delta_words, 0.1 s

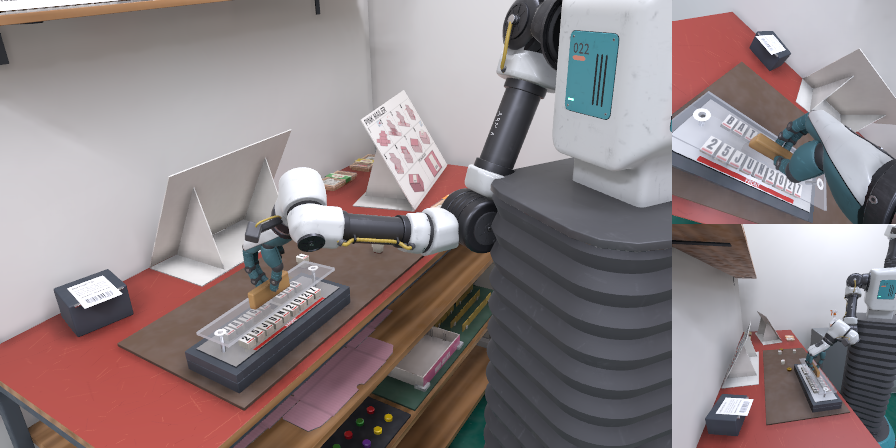R -165 515 924, 3 100 5, -79 -1 62, 10, tips 15 35 123, 24 60 126, 6 61 125, -10 43 56, -22 42 51. Base. Camera 637, -3 40 92, 100 7 0

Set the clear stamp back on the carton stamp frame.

R down 2 away 1 tipaway 0 close 10t504522491i498487496m499488494r500499501l500500500 B500500500
